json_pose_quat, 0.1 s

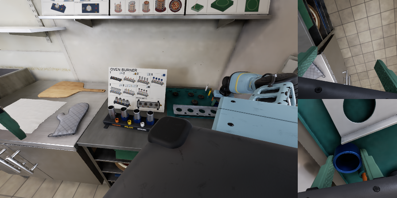R 62 -875 29, 6 -16 -99, 94 34 0, 47. L 431 31 340, 0 0 -100, 0 100 0, 110. Base. Head -55 36. Camera 120 -72 536, 46 -66 -59, -82 -57 0
{"right": {"position": [0.062, -0.875, 0.029], "rotation": [0.069, 0.572, 0.816, -0.050], "gripper": 0.047}, "left": {"position": [0.431, 0.031, 0.340], "rotation": [0.001, 0.000, 1.000, 0.000], "gripper": 0.110}, "base": [0.000, 0.000, 0.000], "head": [-0.960, 0.629]}

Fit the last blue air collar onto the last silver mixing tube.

{"right": {"position": [0.065, -0.873, 0.053], "gripper": 0.038}, "head": [-0.958, 0.629]}
